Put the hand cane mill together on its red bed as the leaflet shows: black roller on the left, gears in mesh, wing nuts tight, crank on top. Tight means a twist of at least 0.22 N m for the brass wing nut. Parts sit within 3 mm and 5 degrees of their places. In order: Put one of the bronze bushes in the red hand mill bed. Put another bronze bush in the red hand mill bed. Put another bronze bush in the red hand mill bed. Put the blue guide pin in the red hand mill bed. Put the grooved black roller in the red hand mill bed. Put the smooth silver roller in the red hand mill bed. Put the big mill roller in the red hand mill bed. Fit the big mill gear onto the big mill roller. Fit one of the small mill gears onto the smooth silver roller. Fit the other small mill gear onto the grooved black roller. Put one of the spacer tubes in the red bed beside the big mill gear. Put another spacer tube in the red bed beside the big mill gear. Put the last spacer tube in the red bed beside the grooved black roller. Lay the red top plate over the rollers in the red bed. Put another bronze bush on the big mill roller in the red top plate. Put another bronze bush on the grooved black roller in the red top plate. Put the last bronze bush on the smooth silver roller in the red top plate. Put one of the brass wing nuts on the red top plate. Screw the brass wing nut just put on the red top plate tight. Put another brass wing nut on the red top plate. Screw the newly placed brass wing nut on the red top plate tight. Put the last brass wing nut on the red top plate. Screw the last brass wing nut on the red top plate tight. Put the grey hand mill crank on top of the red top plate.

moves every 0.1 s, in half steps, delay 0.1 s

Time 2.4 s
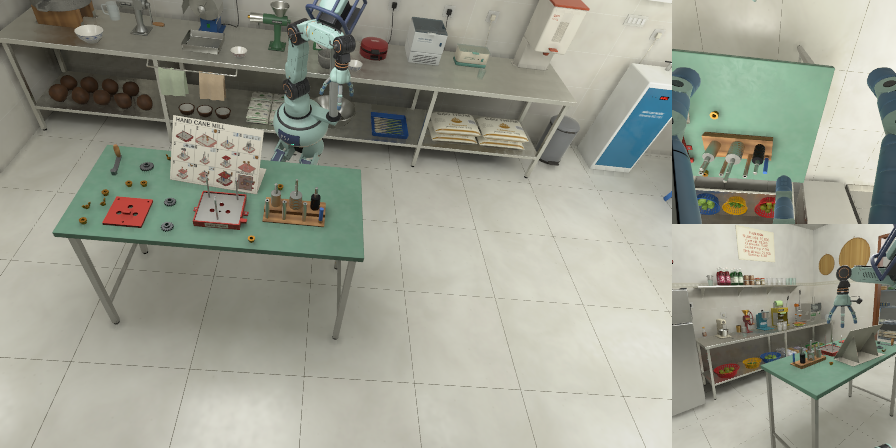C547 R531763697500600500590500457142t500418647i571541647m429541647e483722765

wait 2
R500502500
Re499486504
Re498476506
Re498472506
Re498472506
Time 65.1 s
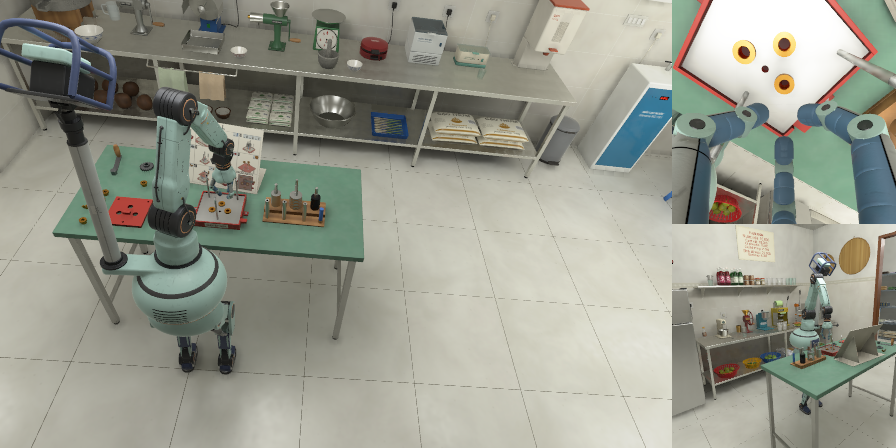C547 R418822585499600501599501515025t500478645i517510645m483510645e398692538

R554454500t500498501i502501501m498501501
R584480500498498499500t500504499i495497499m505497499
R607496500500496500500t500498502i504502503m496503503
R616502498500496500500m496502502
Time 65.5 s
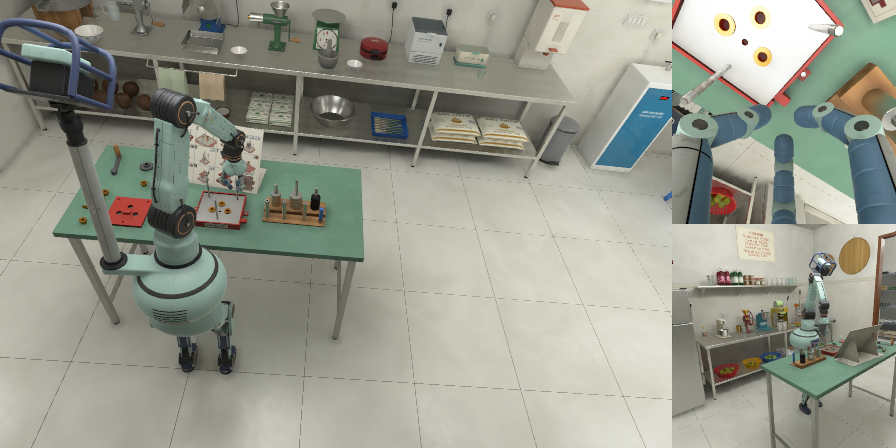C547 R432813585500600500599500517021t500480645i515509645m485509645e398690532

R618502498498496499500
R616502498t500499500
R616502498500496497500i501501500
R617502497
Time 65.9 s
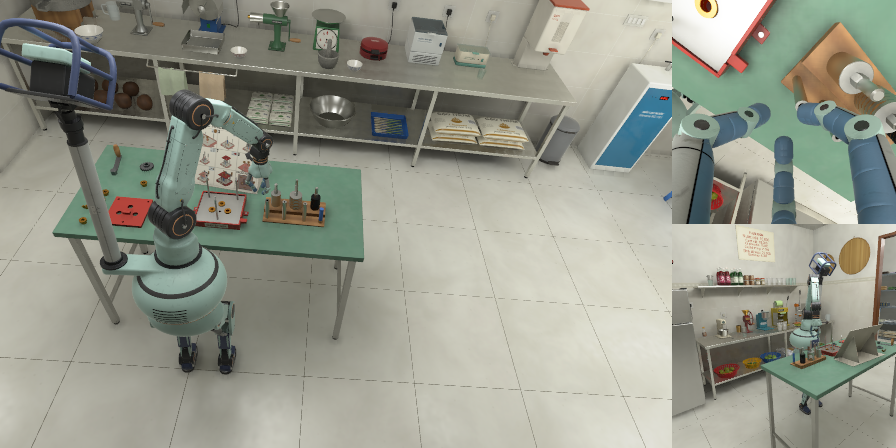C547 R457813585499600500598501519028t500478647i519511647m481511647e410694539

R618502498500496497500
R616502498
R616502498500496497500
R617504497
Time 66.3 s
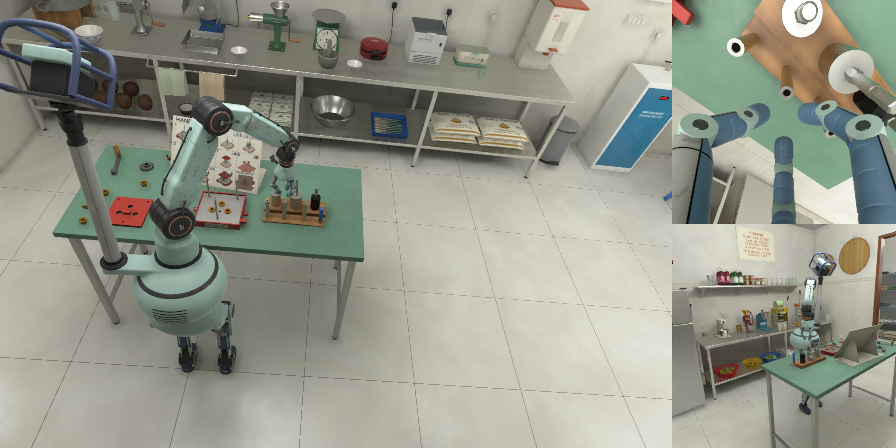C547 R483813584499600500598501522029t500478646i519511647m480511647e424701543

R616510498501496498500
R613522499
R606534498500498497500
R593546499500496497500
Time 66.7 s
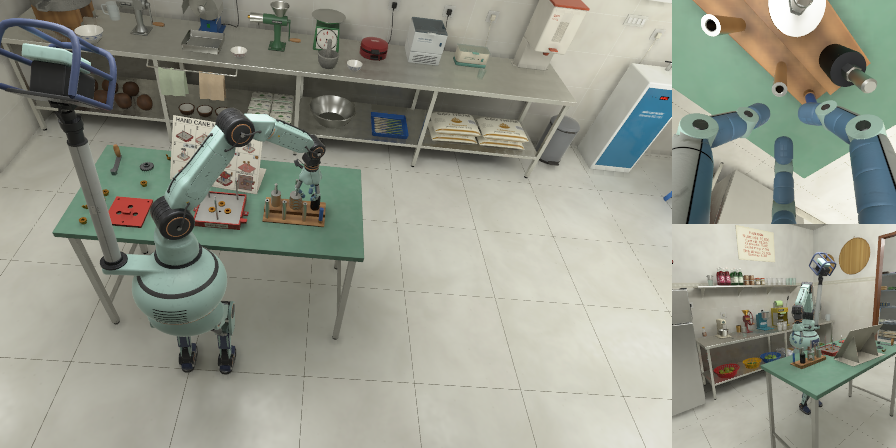C547 R508816584499600500597501524029t500478646i519511647m480511647e440712546

R573550499
R544548500
R519536501
R504518501501498498500
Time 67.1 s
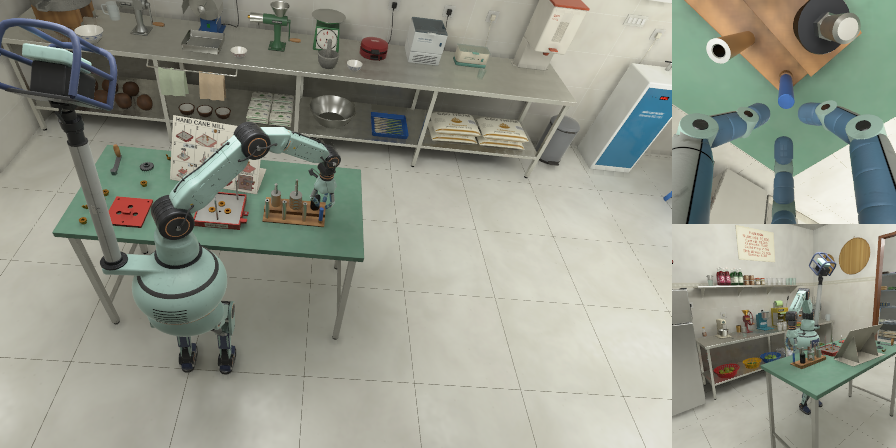C547 R522826584500600500597501526029t500478646i519511647m480511647e453725548

hold
hold
hold
R494510505
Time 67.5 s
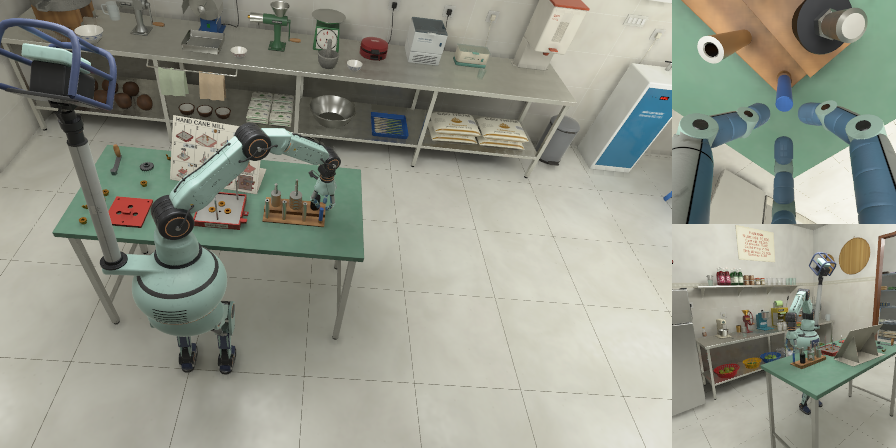C547 R522827584500600500596500527029t500478646i519511647m480511647e454726548

R490520510
R494530508
R498534503500502500500t500505500i495497500m505498500
R500532500
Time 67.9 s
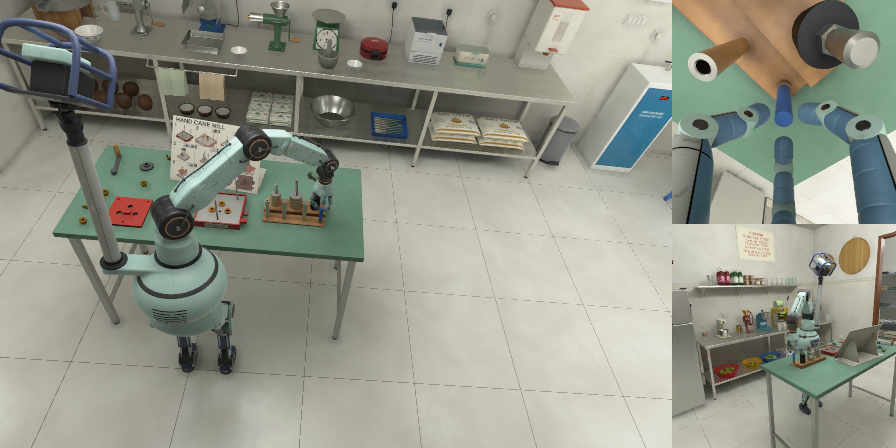C547 R521832585500600500596500526029t500478646i519511647m480511647e454728550

R498524499m505498500
R500512500t500505500i495497500m505497500
Ri495497500m504497500
Rt500505500i495497500m505497500
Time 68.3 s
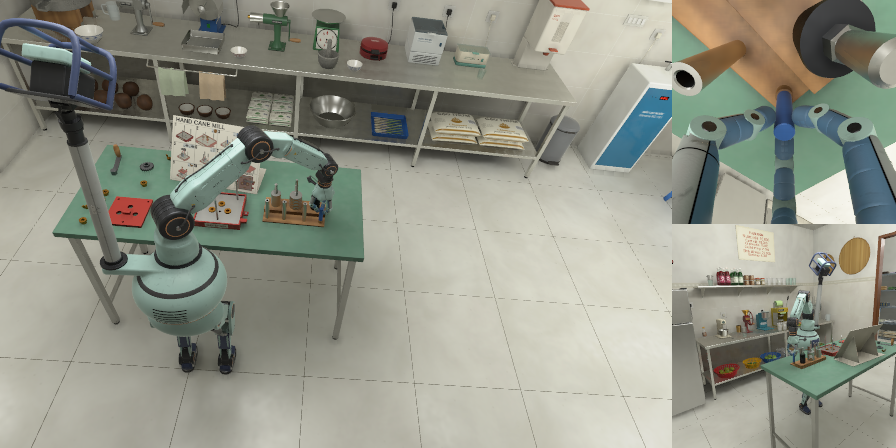C547 R521837585500600500597500526016t500484647i514508647m486508647e455730550

Rt500502499i496497498m504497498
Rt500508496i488493493m512493493
Rt500514492i481489487m519489487
Rt500516491i480489486m520489486
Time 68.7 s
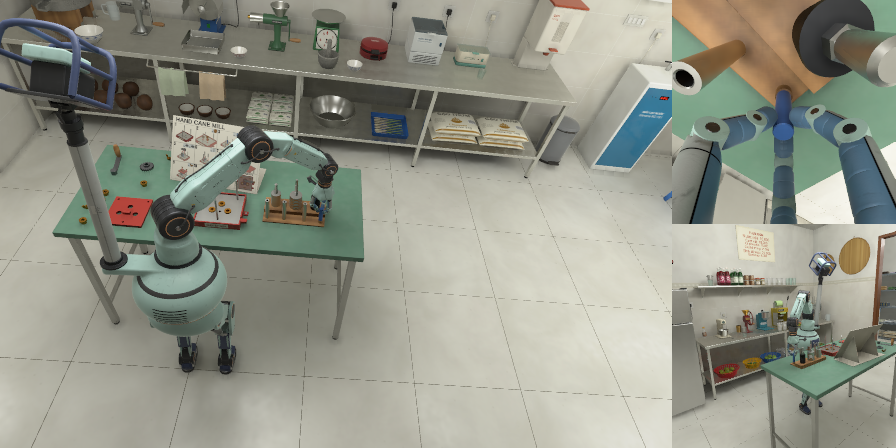C547 R521837585500600500597500526013t500485647i512507647m487507647e455730550

hold
R500496500m519489487
R500476500
R497450500
R487420500
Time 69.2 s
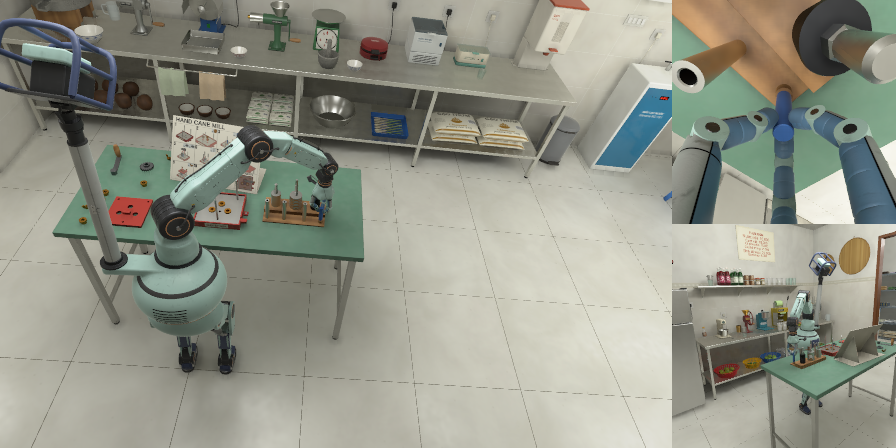C547 R521835585500600500597500526012t500486646i512507646m488507646e455729550

R473402500500502500500
R453398500
R432408502499502502500
R412436502499504502500
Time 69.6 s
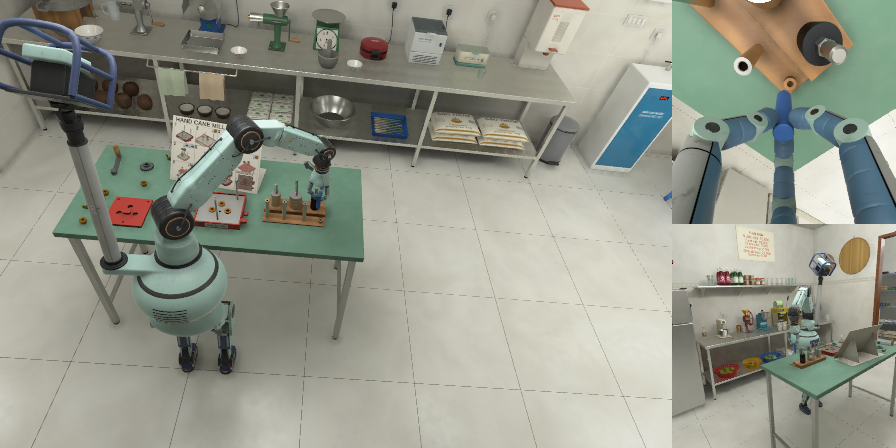C547 R515815585501600500597499525012t500486646i512507646m488507646e446717547

R397460501
R389482502499502502500
R383494503499504502500
R379500502
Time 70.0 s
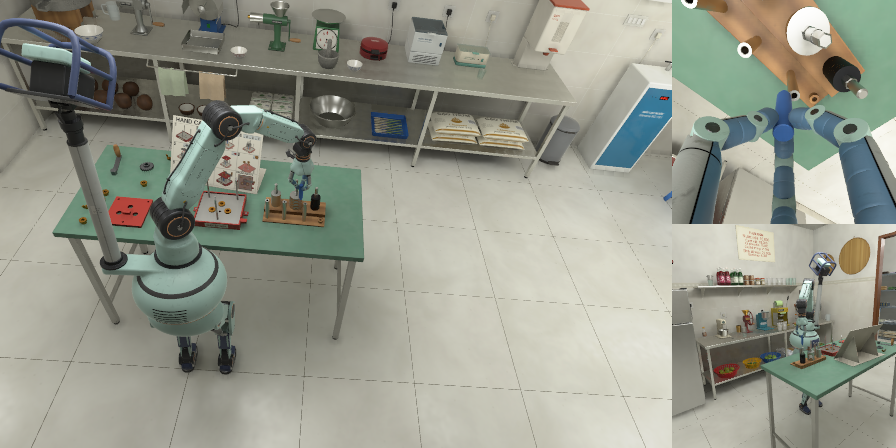C547 R494805585501600500597499523012t500486646i512507646m488507646e429703543

R380500501499502502500
R380500501499504502500
R382502502
R382508502500502503500
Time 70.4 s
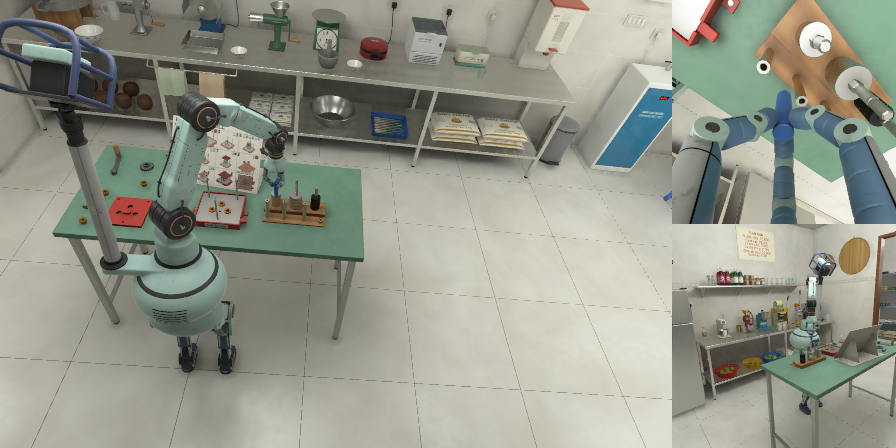C547 R467805586501600500598499520012t500486646i512507646m488507646e413694538

R382514502500502503500
R383518503502504501500
R383520503
R382522502500502503500
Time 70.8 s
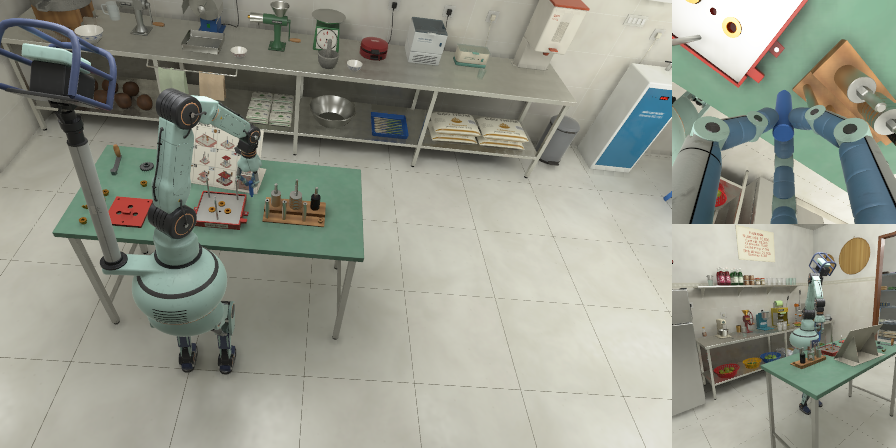C547 R441808586502600500598498518012t500486646i512507646m488507646e401690532

R384524502500504503500
R397528501
R414536501499502502500
R444558501
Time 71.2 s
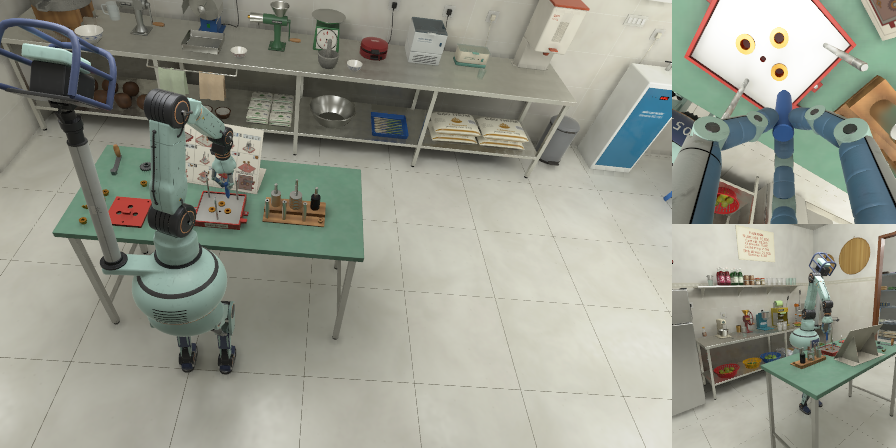C547 R416813586502600500599498516012t500486646i511507646m488507646e394689530

R474576501500502503500
R492570501
R499550502
R500526500
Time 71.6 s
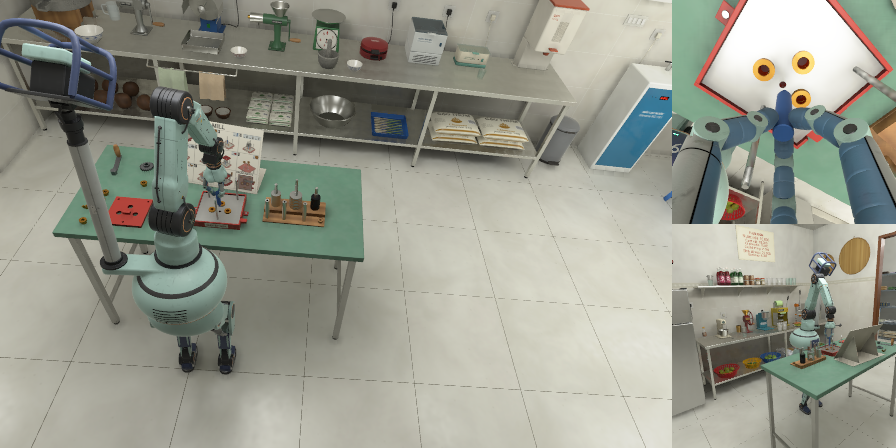C547 R409827586501600499599499515012t500486646i511507646m488507646e395693540

hold
hold
R501500498
R501504496502500501500
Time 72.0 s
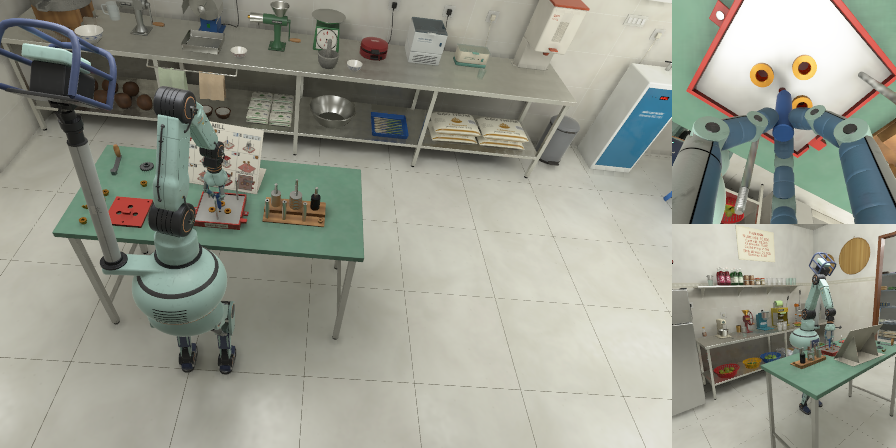C547 R409830586501600500599499515012t500486646i511507646m488507646e396694543

R502506494502500504500i482489489m519488488
R502508494502500504500
R502510497
R501510498
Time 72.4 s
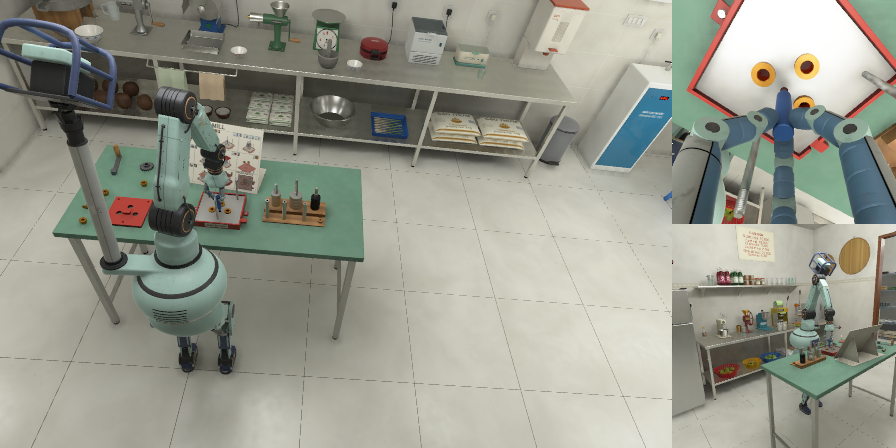C547 R409832585499600501599501515012t500486646i512507646m488507646e397694544

R500512500
R500512500
R500512500
R500510500
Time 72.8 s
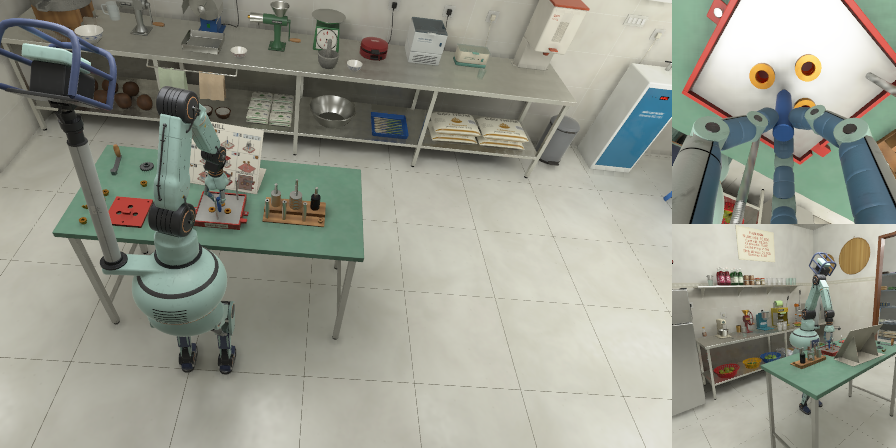C547 R409834585499600501599501515012t500486646i512507646m488507646e398695546

R500510500
R500510500
hold
hold
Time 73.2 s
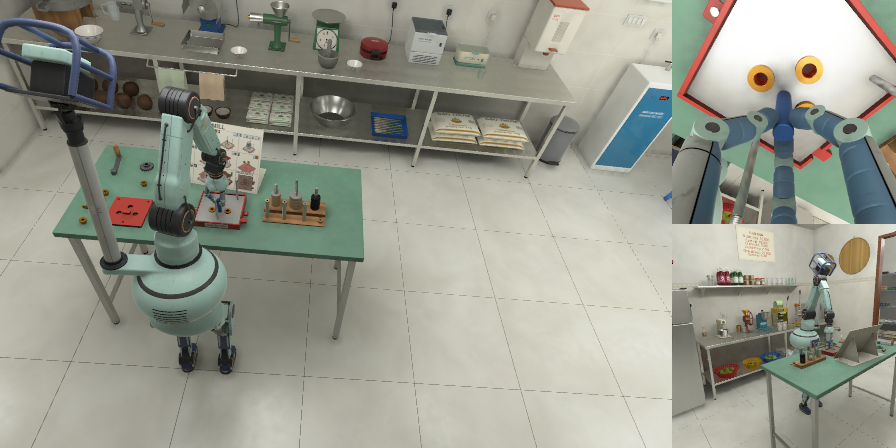C547 R409836585499600501599501515012t500486646i512507646m488507646e398696548

hold
R500500500t500510495i488493493m513492493
R500498500t500502499i497498499m503498499
Rt500498500i501501500m499501500
Rt500497500i503502500m497502500
Rt500495500i506503500m495503500
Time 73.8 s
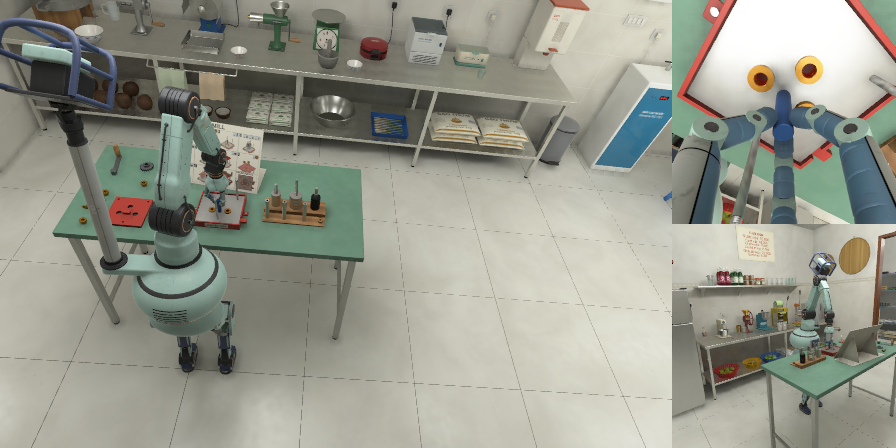C547 R409836585499600501599501515014t500484646i513507647m486508647e398696548

Rt500495500i506503500
Rt500497500i504502500m497502500
R500488500
R500466500
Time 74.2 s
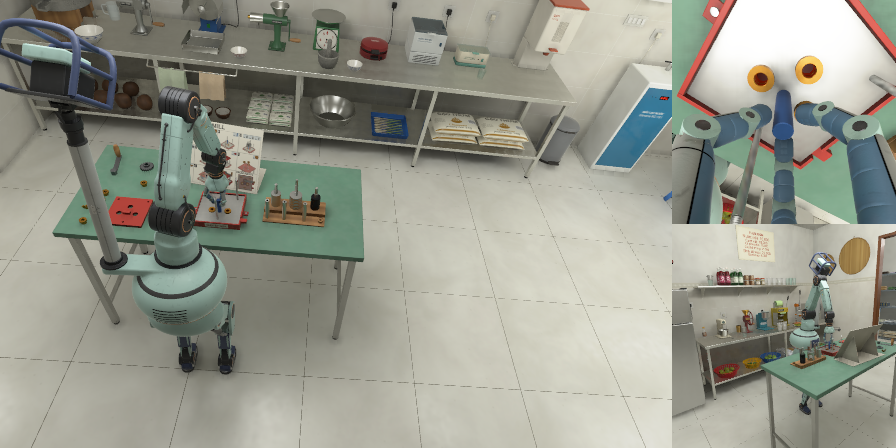C547 R409836585499600501599501515026t500479646i518510647m482510647e398696548

R500438500
R500414500
R513410502
R535430506
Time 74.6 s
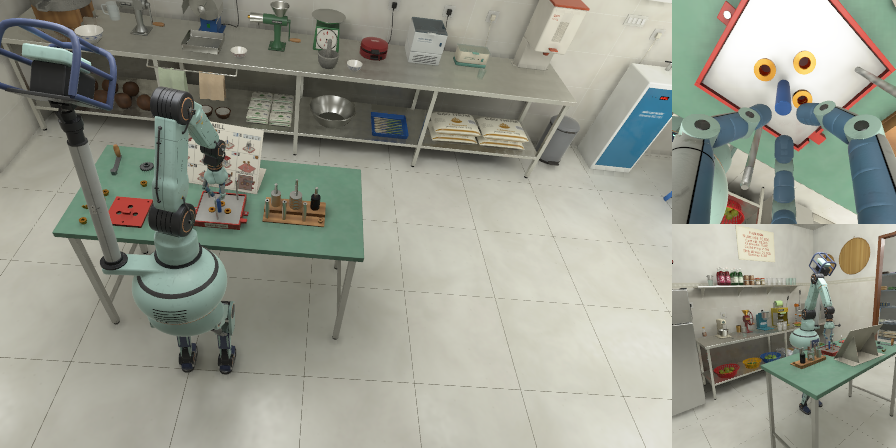C547 R409823585499600502599501515026t500479646i519510647m482511647e395691536

R562452511
R590470517
R607484520
R613486519
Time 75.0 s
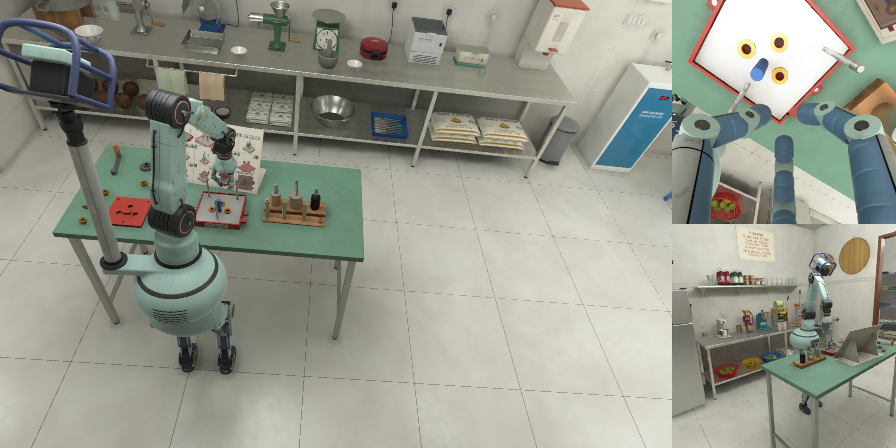C547 R422811587498600501599502515026t500479646i519510647m482511647e396689530

R613486519
R613486519
R615486520
R615486520
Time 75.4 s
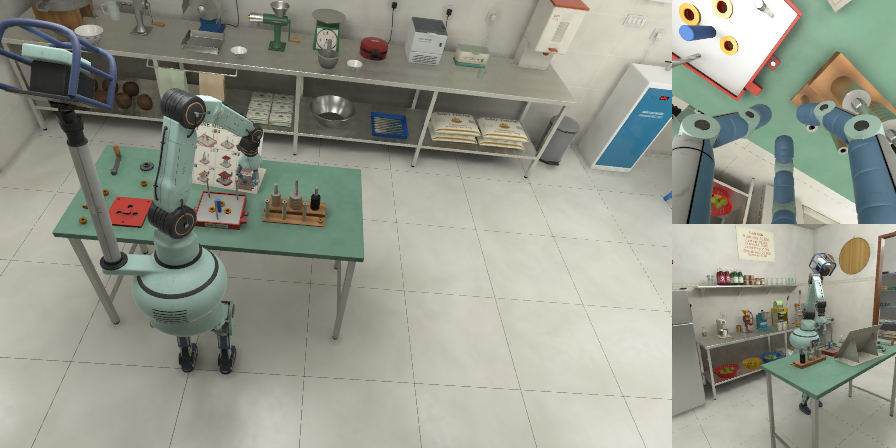C547 R447808591498600501599502515026t500479646i519510647m482511647e406693537

R613486519498500496500
R614486517
R613488519
R615492520
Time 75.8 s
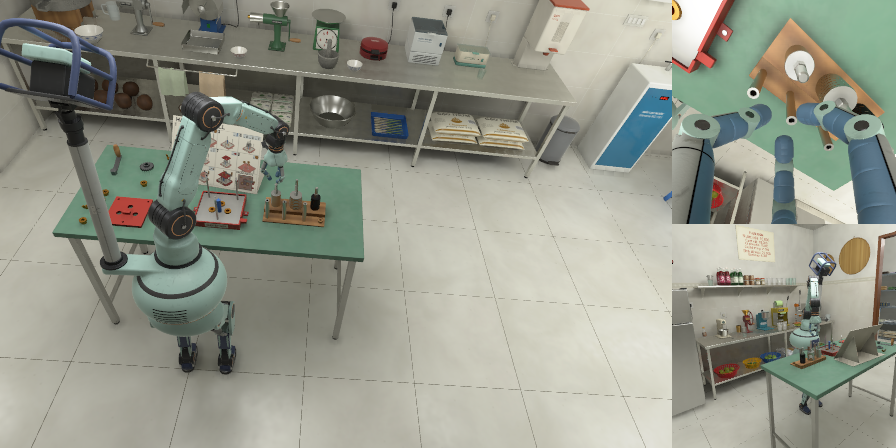C547 R472804596499600500599501515026t500479646i519510647m482511647e418699544

R613500519
R610508519
R601522518
R588544515
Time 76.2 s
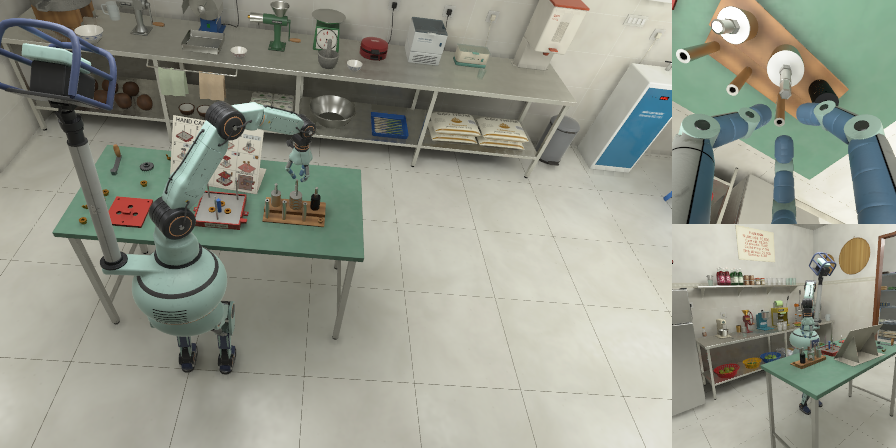C547 R497804600499600500599501515026t500479646i519510647m482511647e434710550

R569550511
R547540507
R525524506
hold
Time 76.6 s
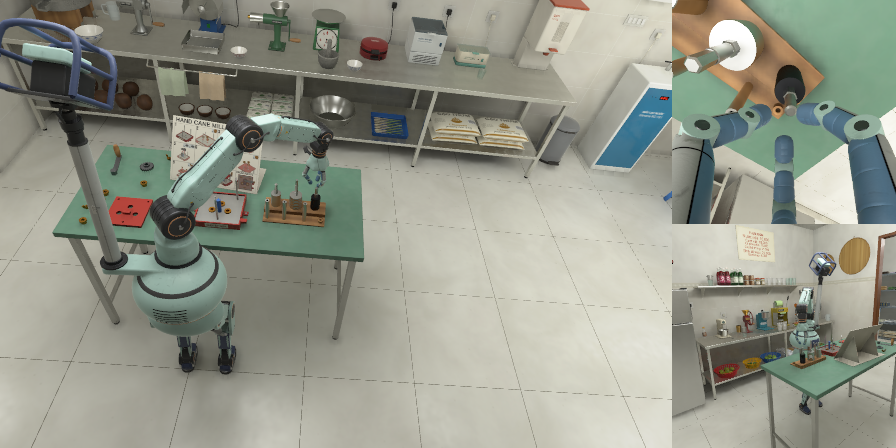C547 R513813602499600500599501515026t500479646i519510647m482511647e447724554

R500502500
hold
hold
R500512500500506497500
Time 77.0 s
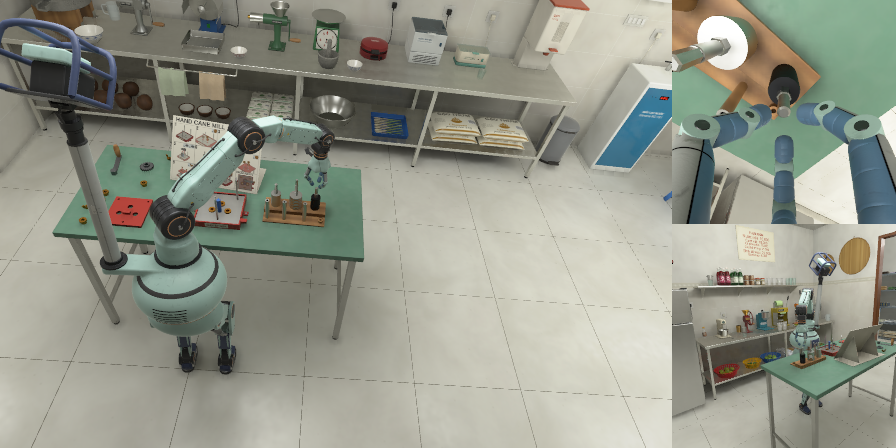C547 R514814603499600500599501515026t500479646i519510647m482511647e448725555

R498524499500510497500
R498532499500508500500
R500536500500504500500t500504500i495498500m505497500
R502532501
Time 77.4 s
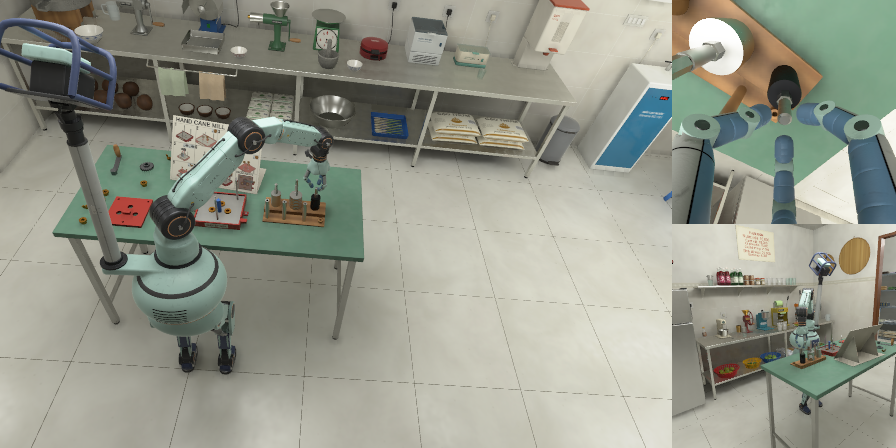C547 R514818602500600500600500510026t500479646i519510647m482511647e448726555

R500524500t500504501i495498500
R500512500t500504501i495497500m505497500
Rt500505500i495497500m505497500
Rt500506500i495497500m505497500
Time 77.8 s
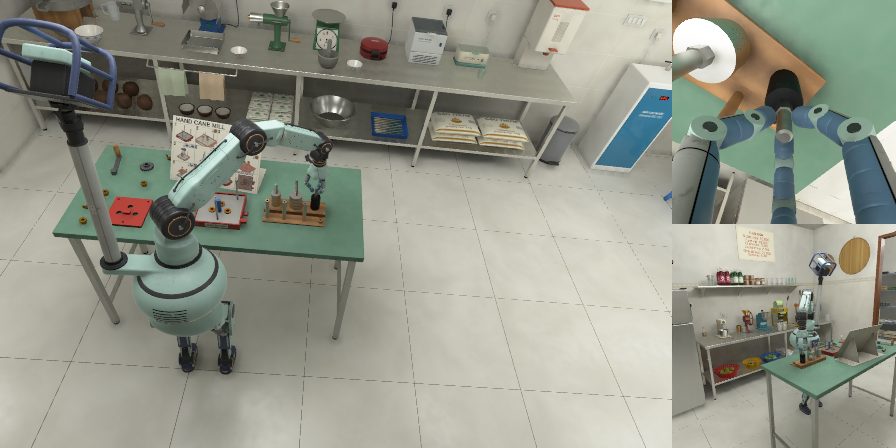C547 R514824603500600500600500509016t500484647i513508647m487508647e449728556

Rt500506499i495497499m501500499
Rt500505497i493496496m508495495
Rt500513492i482490488m519489487
Rt500516490i478487484m523486484
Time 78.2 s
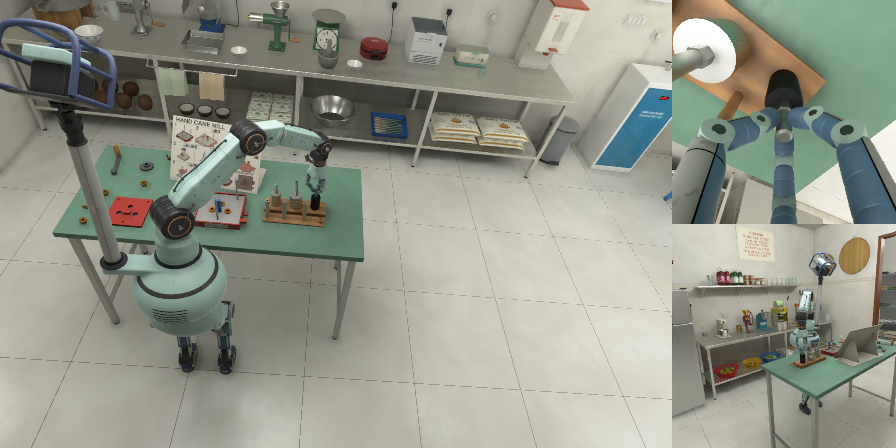C547 R514823603500600500600500509010t500488647i511507648m488507647e449728556

Ri479488485m522487485
hold
Ri480489486m522488486
hold
R500496500
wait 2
R498486499
R498470499
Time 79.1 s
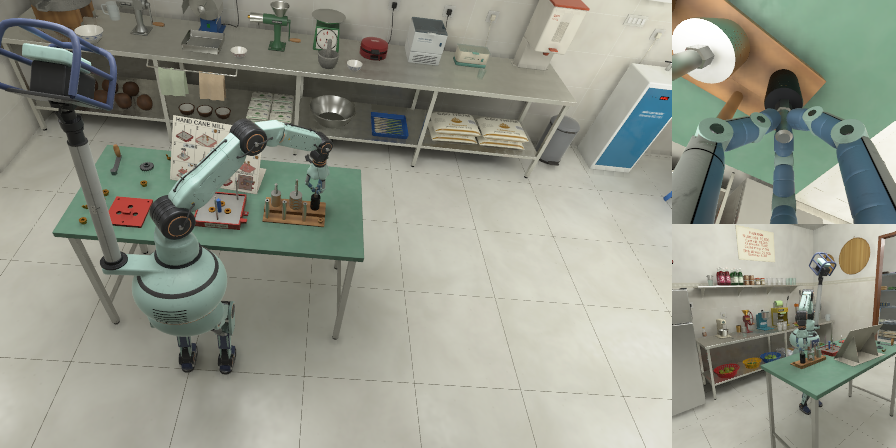C547 R514824603500600500600500509008t500488646i510506646m489506647e449728556

R494446495500502500500
R484426491500504500500t500516490i478488484m523487484
R470408483500508500500t500518489i476487482m525486482
R456404475500510500500t500521487i473485479m528485479
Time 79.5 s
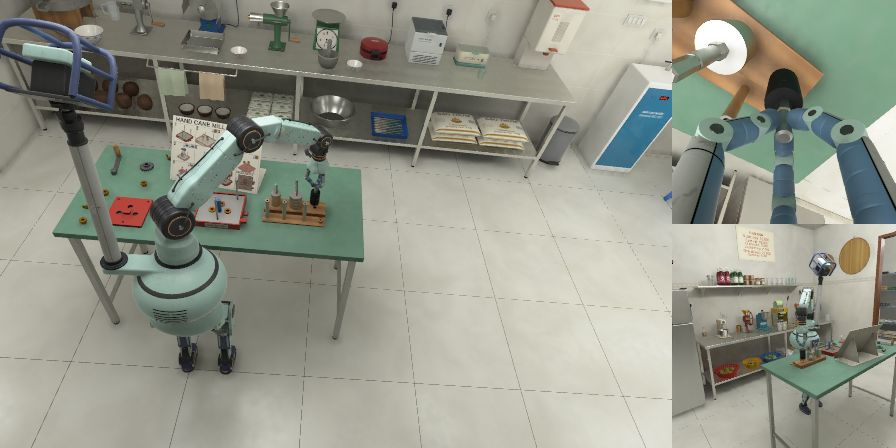C547 R512813602501600500600499508008t500488646i510506646m489506647e446722554

R441414466499510502500i472485478m529484478
R428430459499510502500
R414450454499512502500t500521487
R404470454499512502500
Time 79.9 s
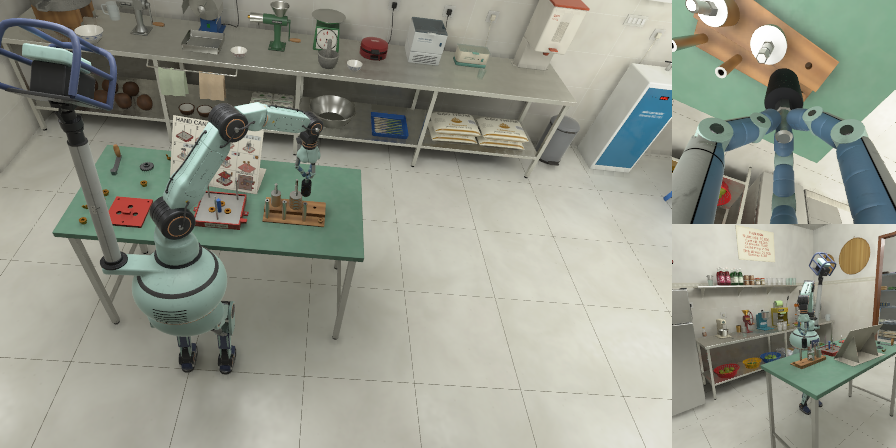C547 R500795595501600500600499500007t500488646i510506646m489506647e433707546

R399486455499510502500
R395494457499510502500
R389496462499512502500
R387498468499512502500
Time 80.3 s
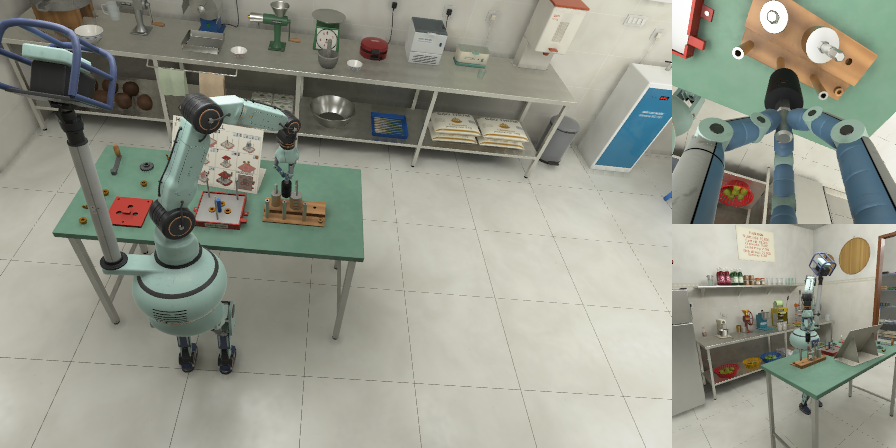C547 R478792585501600500600499492007t500488646i510506646m489506647e415694536

R388500477499510502500
R387500484499510502500
R384502492499510502500
R384504499499512502500
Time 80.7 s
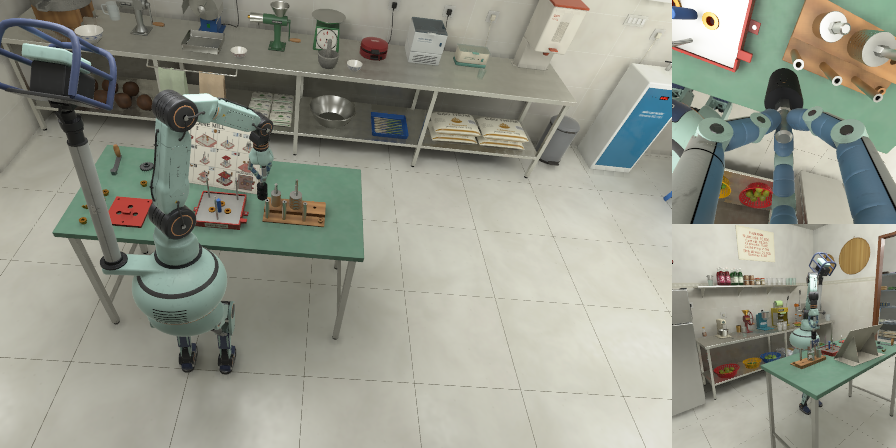C547 R453792579501600500599499483007t500488646i510506646m489506647e399688526

R385506507499512502500
R385506514500510503500
R384506519500510503500
R387508521500512503500
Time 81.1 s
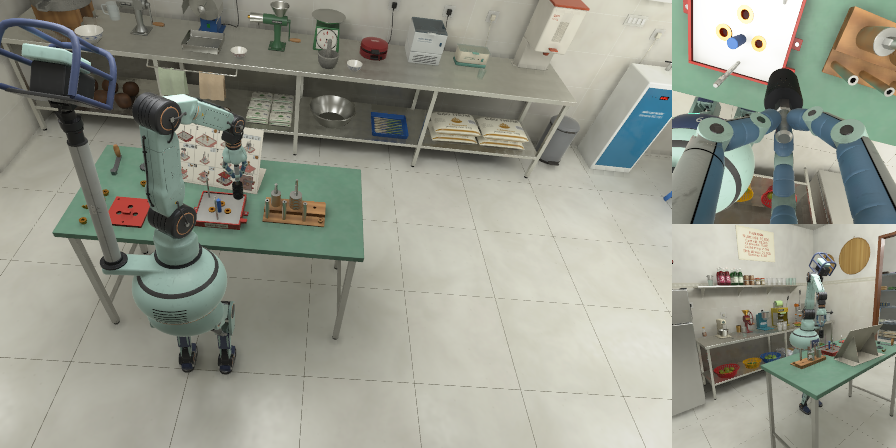C547 R428794580502600500597498475007t500488646i510506646m489506647e390686517

R399512522502510501500
R413520520500510503500
R435528517500508503500
R457534511500506503500
